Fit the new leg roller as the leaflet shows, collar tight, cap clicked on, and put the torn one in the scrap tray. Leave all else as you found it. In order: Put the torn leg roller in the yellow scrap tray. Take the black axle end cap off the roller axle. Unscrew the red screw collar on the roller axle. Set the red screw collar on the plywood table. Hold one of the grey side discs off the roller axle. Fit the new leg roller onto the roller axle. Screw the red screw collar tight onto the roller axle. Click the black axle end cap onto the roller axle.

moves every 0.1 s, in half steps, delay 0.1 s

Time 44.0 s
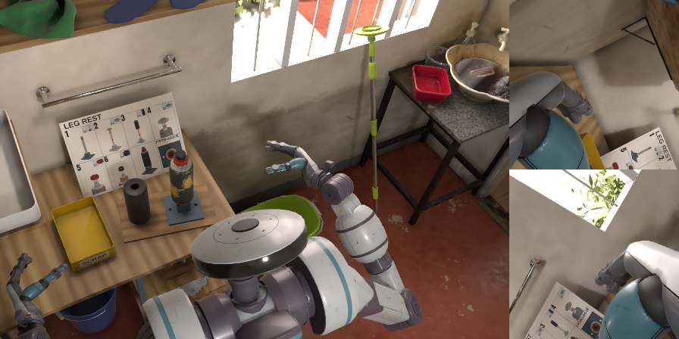C549 R538813534400505506506519598119t521486652i530630654m506630655e647871428 L371831435534501594591473468119t521513652i530370654m506370654e443884300

hold
B500499500
B500495501
B499491502
B498485503
B498481504
B498476505
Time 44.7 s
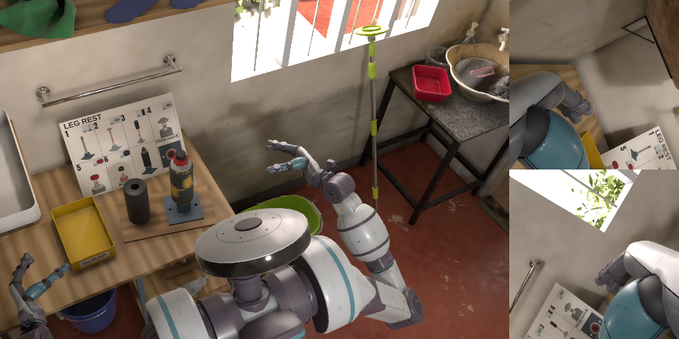C549 R540813535400505505506519598119t521486652i530630654m506630655e650871430 L373832436533500594591473468119t521513652i530370654m506370654e446884300

B498472506
B497469506
B497466507
B497464508
B497462508
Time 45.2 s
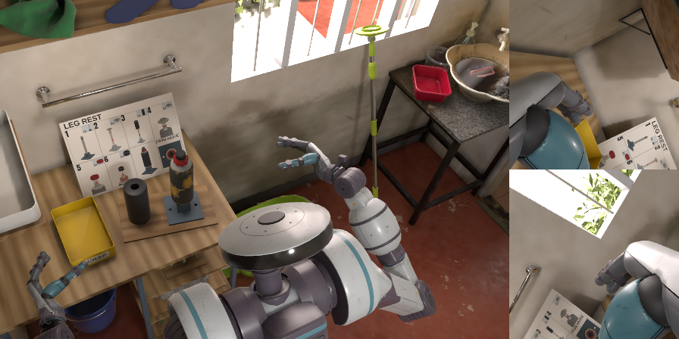C549 R550813541400505503504519598119t521486652i530630654m506630655e662871437 L385832438531500595592473470119t521513652i530370654m506370654e461884304

B496460508
B496459508
B496459509
B497461509
B497462508
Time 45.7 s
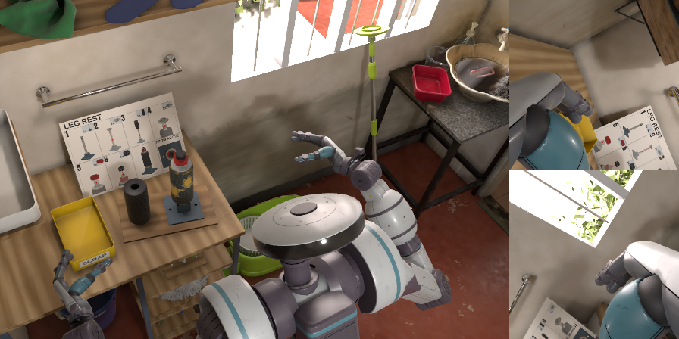C549 R564813549400505500501519598119t521486652i530630654m506630655e679871448 L402831441528500596592474473119t521513652i530370654m506370654e482884309

B497463508
B497465507
B497469507
B497472506
B498476505
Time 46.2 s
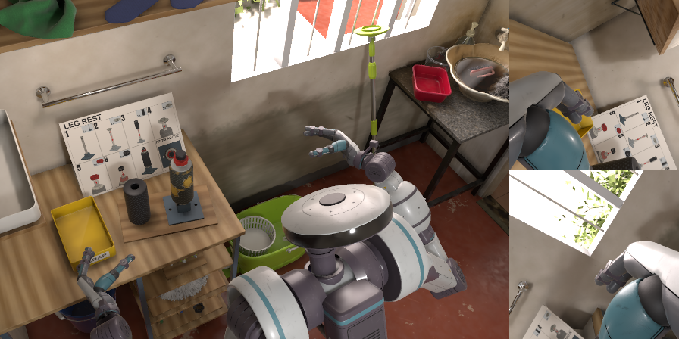C549 R576813556400504497498519598119t521486652i530630654m506630655e694871459 L418831444526501597593474475119t521513652i530370654m506370654e500884315

B498480504
B498485503
B499490502
B500495501
hold
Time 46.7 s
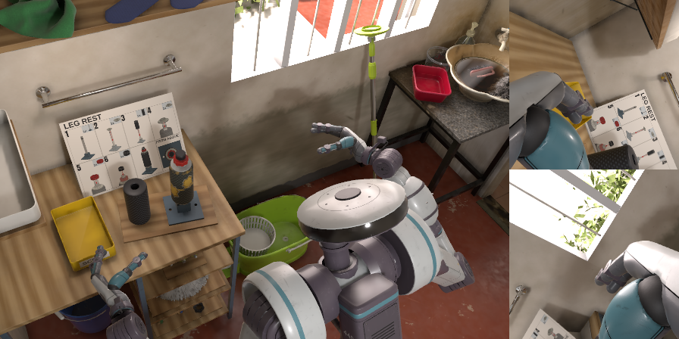C549 R582813560400504496497519598119t521486652i530630654m506630655e701871465 L425831446524501597594474477119t521513652i530370654m506370654e510884317

hold
hold
hold
hold
hold
